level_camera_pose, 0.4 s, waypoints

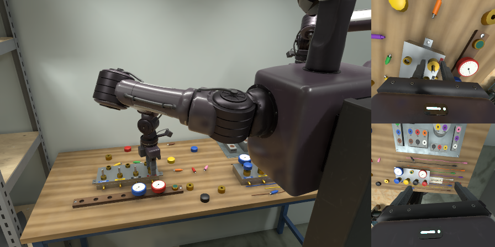R 474 329 1027, 0 100 0, 93 0 38, 110. L -138 619 877, 0 100 1, 46 0 -89, 39. Base. Camera 673, 0 42 91, 100 -1 0
R618582507500600500593500538110 L466655469500600501546500411039 B500500500

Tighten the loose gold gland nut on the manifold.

L465655469500600500598500481039
